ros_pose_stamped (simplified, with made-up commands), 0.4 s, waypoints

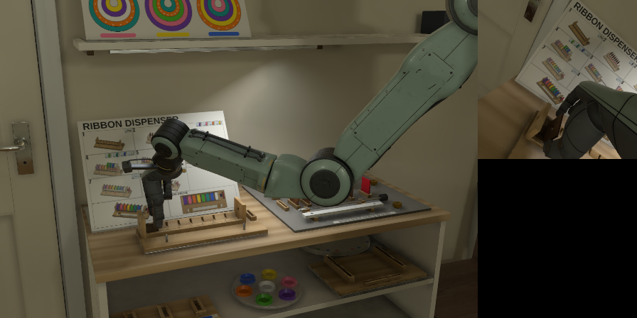R 699 283 61, 3 -1 -100, 95 -32 3, 33, tips 19 21 149, 20 92 150, 8 54 75, -14 52 67. Base. Camera -320 851 542, 74 -61 -28, -64 -77 0
pose: {position: {x: 0.6993, y: 0.2826, z: 0.0605}, orientation: {x: 0.814, y: 0.581, z: 0.010, w: 0.012}}
gripper: {position: 0.0330}
thumb: {thumb_x: 0.0193, thumb_y: 0.0206, thumb_z: 0.1486}
index: {index_x: 0.0196, index_y: 0.0918, index_z: 0.1502}
middle: {middle_x: 0.0079, middle_y: 0.0537, middle_z: 0.0754}
ring: {ring_x: -0.0135, ring_y: 0.0515, ring_z: 0.0671}
base: {forward: 0.0000, left: 0.0000, turn_left: 0.000}

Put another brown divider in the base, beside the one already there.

pose: {position: {x: 0.6984, y: 0.2776, z: 0.0915}, orientation: {x: 0.814, y: 0.581, z: 0.009, w: 0.012}}
gripper: {position: 0.0364}
thumb: {thumb_x: 0.0193, thumb_y: 0.0187, thumb_z: 0.1486}
index: {index_x: 0.0196, index_y: 0.0937, index_z: 0.1502}
middle: {middle_x: 0.0079, middle_y: 0.0534, middle_z: 0.0862}
ring: {ring_x: -0.0135, ring_y: 0.0499, ring_z: 0.0773}
base: {forward: 0.0000, left: 0.0000, turn_left: -0.001}
